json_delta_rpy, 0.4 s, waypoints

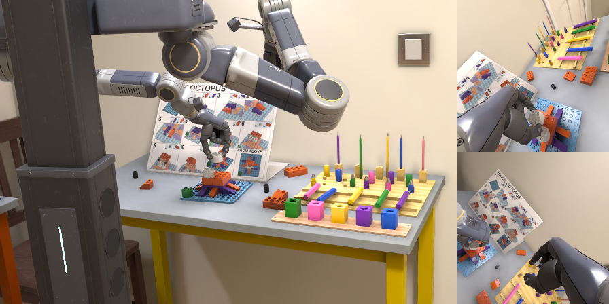R 398 -320 312, 0 0 -100, 99 17 0, 9, tips 15 30 124, 15 64 126, 6 43 74, -10 40 66, -22 40 59. L 415 -144 118, 0 0 -100, -72 70 0, 15, tips 15 -25 124, 15 -66 125, 6 -45 63, -10 -43 56, -22 -41 51. Base. Camera -1179 -675 600, 92 29 -27, 28 -96 -7

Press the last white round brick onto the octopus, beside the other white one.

{"right": {"position": {"x": 0.1, "y": 0.9, "z": 0.1}, "thumb": {"thumb_x": -0.1, "thumb_y": -0.6, "thumb_z": -0.4}, "index": {"index_x": -0.2, "index_y": -0.7, "index_z": -0.1}, "middle": {"middle_x": -0.1, "middle_y": 0.1, "middle_z": 0.2}, "ring": {"ring_x": 0.0, "ring_y": 0.0, "ring_z": 0.1}, "little": {"little_x": 0.2, "little_y": 0.0, "little_z": 0.1}}, "left": {"position": {"x": -4.0, "y": -8.7, "z": -15.1}, "rotation": {"roll": 0.1, "pitch": 0.1, "yaw": -0.5}, "grip": 0.00, "thumb": {"thumb_x": 1.8, "thumb_y": -16.2, "thumb_z": -4.7}, "index": {"index_x": 2.8, "index_y": 16.2, "index_z": -4.9}, "middle": {"middle_x": 0.0, "middle_y": 0.0, "middle_z": -0.1}, "ring": {"ring_x": -0.1, "ring_y": -0.3, "ring_z": -0.3}, "little": {"little_x": 0.7, "little_y": 0.9, "little_z": 0.9}}, "base": {"forward": 0.0, "left": -0.1, "turn_left": 0.0}}
